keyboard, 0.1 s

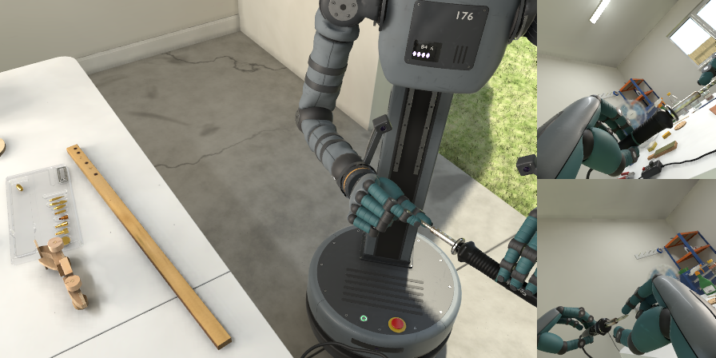R 209 562 539, 65 -3 -76, -63 -58 -52, 10, tips 15 29 125, 15 65 126, 7 44 72, -10 40 62, -22 40 57. L 304 553 431, -58 57 -58, 46 82 35, 15, tips 16 -31 124, 21 -61 125, 4 -61 125, -13 -60 122, -28 -57 109. Camera 771, 0 67 74, 100 0 0

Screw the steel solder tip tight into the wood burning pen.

R> a2 w2 middle -1 0 1 L> x15
